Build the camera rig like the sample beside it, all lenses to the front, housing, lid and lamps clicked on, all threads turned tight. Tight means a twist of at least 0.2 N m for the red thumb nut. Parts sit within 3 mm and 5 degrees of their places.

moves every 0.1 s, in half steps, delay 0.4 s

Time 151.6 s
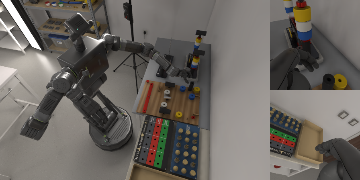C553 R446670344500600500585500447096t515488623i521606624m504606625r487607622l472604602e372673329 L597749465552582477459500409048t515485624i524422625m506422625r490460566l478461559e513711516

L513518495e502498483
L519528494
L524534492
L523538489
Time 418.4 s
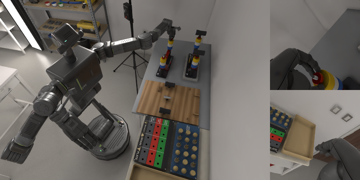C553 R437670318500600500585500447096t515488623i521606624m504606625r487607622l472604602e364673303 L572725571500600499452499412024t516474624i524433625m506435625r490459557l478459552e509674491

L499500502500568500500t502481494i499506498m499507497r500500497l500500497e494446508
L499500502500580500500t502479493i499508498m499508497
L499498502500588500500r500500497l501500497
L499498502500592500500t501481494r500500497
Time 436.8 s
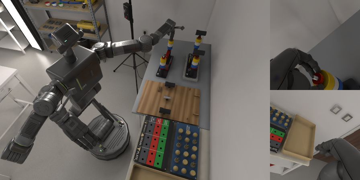C553 R437670318500600500585500447096t515488623i521606624m504606625r487607622l472604602e364673303 L572725571500600500469500405022t514472625i524434625m506437625r490460565l479461559e510678491

L499498502500590500500t501481494i499508497r500500497l501500497
L499498502500586500500i499509498r500500497e474470579
L500498500501576498500t500483495r500500497l501499498
L498498499t500491498i499505499m500503499r500500499l500500499
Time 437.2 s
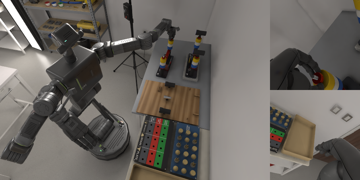C553 R437670318500600500585500447096t515488623i521606624m504606625r487607622l472604602e364673303 L572725571500600500434500425018t516470624i523435625m506439625r490460565l479461559e509671492

L498498499500490500500t500500499i500500499m500499500r500500502l500500501
L499498497500446500500t500501500i500499500r500500502
L499498497500420500500t500501500i500498500m500498500e525514427
L499498497500410500500t501502500i500497500m500498500
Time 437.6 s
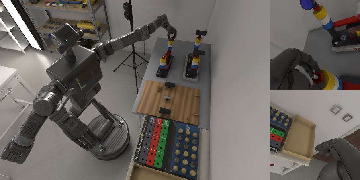C553 R437670318500600500585500447096t515488623i521606624m504606625r487607622l472604602e364673303 L572725571499600500403499475017t516469624i524435625m506439624r490460561l479460556e504665506

L499498497502410501500m500498500
L501498498502416501500i500499500
L501498498500426500500i500502500
L497498501500444500500t499497501i500503501m501502501r500500503l500501503
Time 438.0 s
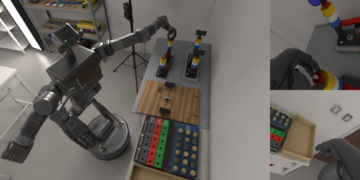C553 R437670318500600500585500447096t515488623i521606624m504606625r487607622l472604602e364673303 L572725572500600499414500450020t515471624i524434625m506437625r490460563l479460557e507666498

L497498501500470500500t499502501
L497498501500500500500t500499500i500499500m500499500l500500502
L497500501500532500500t501491497i499502498m499502498r500499499l500499499e499478493
L498500499500558500500t501483495i499506498m499506497r500500497l501500497
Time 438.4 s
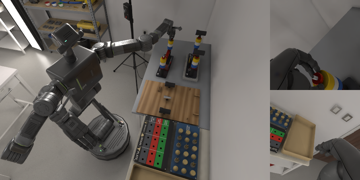C553 R438670318500600500585500447096t515488623i521606624m504606625r487607622l472604602e364673303 L572725571500600499457499410024t516473624i524432625m506436625r490460563l479460557e510677490

L498498499500574500500t501481494i499508498m500507497l501500497
L498498504501582498500m500507498r500500497e487442536
L498498504501590498500t500490497i500505499m500505498r500500497l500500498
L497498501501590498500t500489497m500504499r500500497l500500498
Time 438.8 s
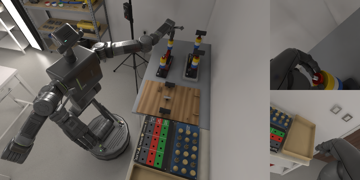C553 R437670318500600500585500447096t515488623i521606624m504606625r487607622l472604602e364673303 L572725571500600499460499408022t516472624i523434625m506437625r490460565l479461559e510678491

L499498502500580500500t499487496i499506499m500505498r500500497l500500498e473484578
L497498501500554500500t499491498i499504499m500504499r500500499
L497498501500504500500t500498500i500501500m500501500r500500501l500500501
L498498499500458500500t500501500i500499500m500499500
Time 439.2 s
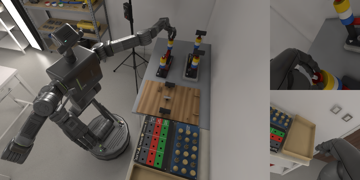C553 R437670318500600500585500447096t515488623i521606624m504606625r487607622l472604602e364673303 L572725571500600500417499445017t517470623i523436624m506439624r490460562l479461556e507667497

L499498497500428500500t500501500i500498500m500498500
L499498497500414500500t500501500i500498500e524528425
L499498497502410501500m500499500
L501498498502412501500
